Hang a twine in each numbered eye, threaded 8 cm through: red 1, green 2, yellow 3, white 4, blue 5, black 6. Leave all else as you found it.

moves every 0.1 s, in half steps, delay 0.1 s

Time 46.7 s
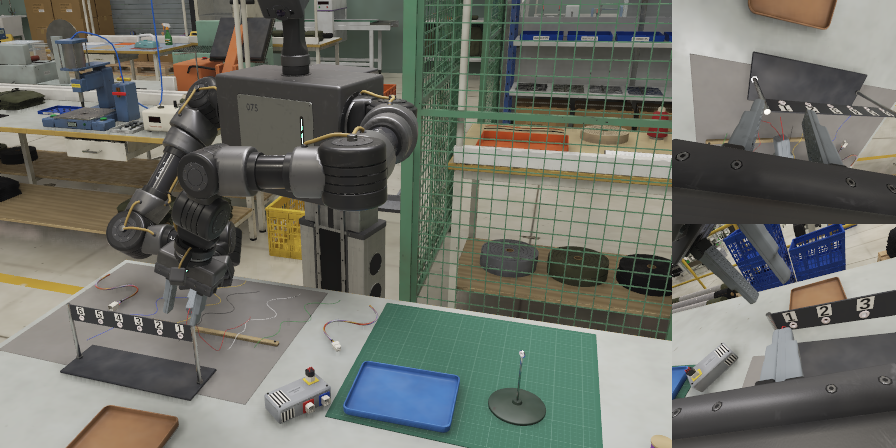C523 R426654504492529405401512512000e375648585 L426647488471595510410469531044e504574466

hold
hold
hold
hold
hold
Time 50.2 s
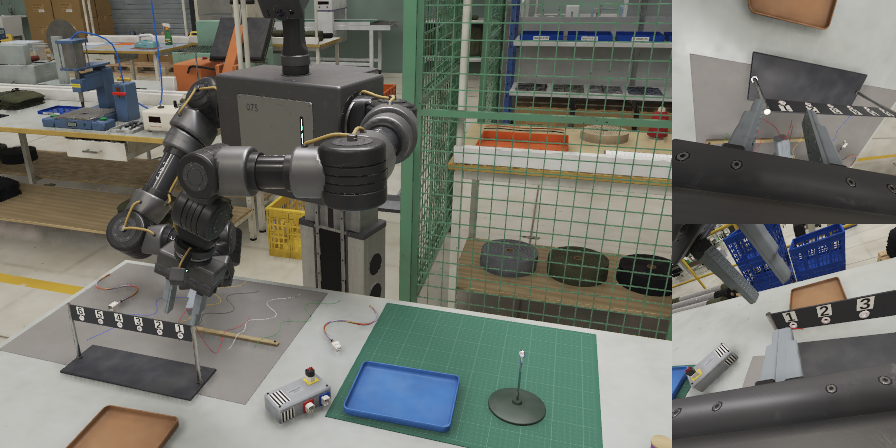C523 R426654504492529405401512512000e375648585 L426647488471595510410469531044e504574466

hold
hold
R499502501506498497500e496500504
R499504504511498494500e490500507
R497506506518496492500e480494509
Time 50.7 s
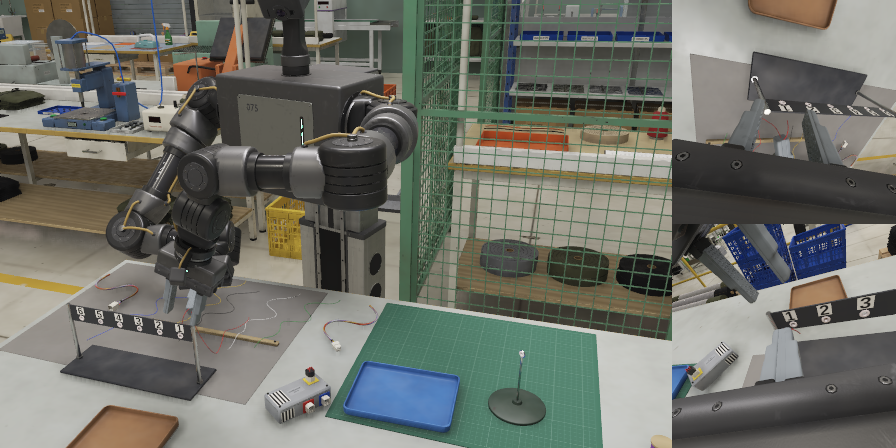C523 R426654504493531405401512512000e375648586 L426647488471595510410469531044e504574466

R500506506522494491500
R500504506524492489500
R499504507522494491500
R495506509517498494500e440460523
Re453450497
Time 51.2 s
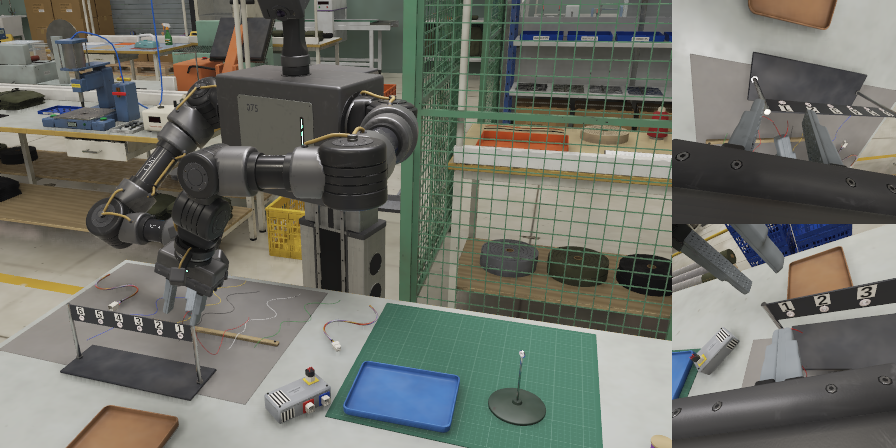C523 R426655505499548412402518511000e364641587 L426647488471595510410469531044e504574466

R502500507e460428470
Re469418454
Re476414453
Re483416454
R502502504e489420456
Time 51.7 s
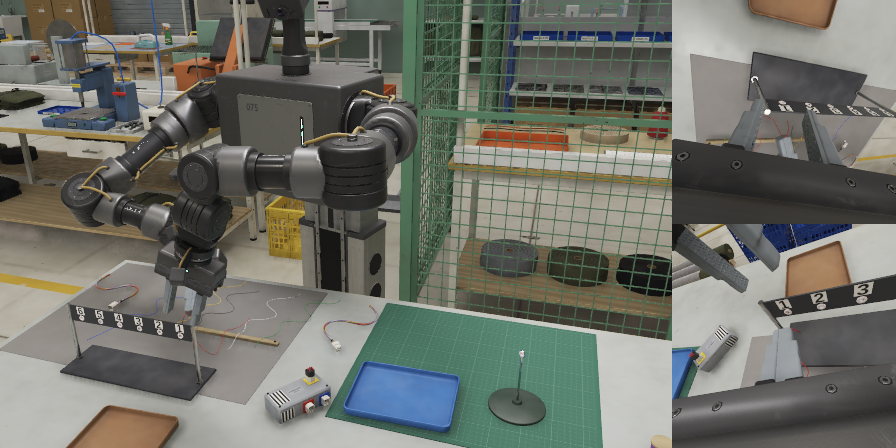C523 R425655505500549413402518511000e355623580 L426647488471595510410469531044e504574466

Re496422458
Re502426460
Re507428463
Re512434464
Re516438468
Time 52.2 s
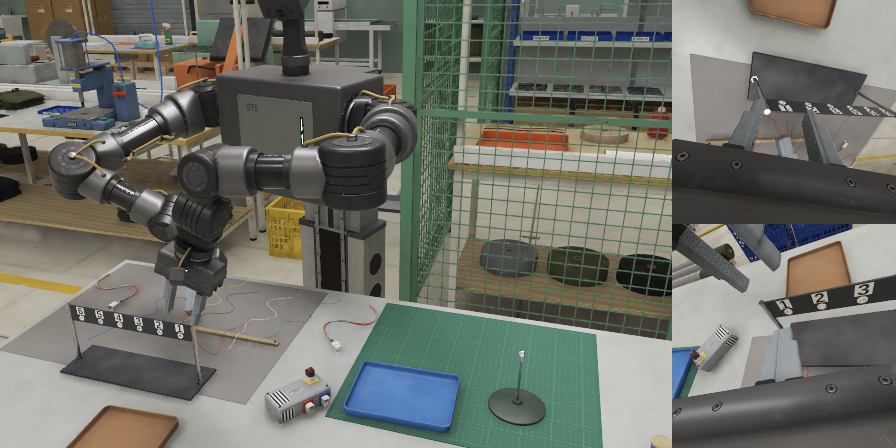C523 R425655505500549413402518511000e355602568 L426647488471595510410469531044e504574466

Re520440470
Re523444470
Re526446470
Re530452471
Re536454471
